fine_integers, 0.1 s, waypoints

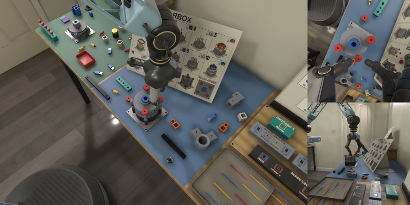R 664 -299 143, 0 0 -100, 96 28 0, 33, tips 0 -29 176, 30 124 157, 0 27 178, -30 120 161. Camera 333 -525 746, 41 31 -86, 58 -81 -2
66371,-29924,14277,-18810,-25118,0,3348,0,-2945,17570,3034,12430,15694,0,2733,17754,-3034,12001,16124

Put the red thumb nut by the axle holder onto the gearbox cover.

65665,-25526,16277,-20424,-23805,-10,3346,0,-2993,17569,3034,12394,15739,0,2772,17749,-3034,12440,15683
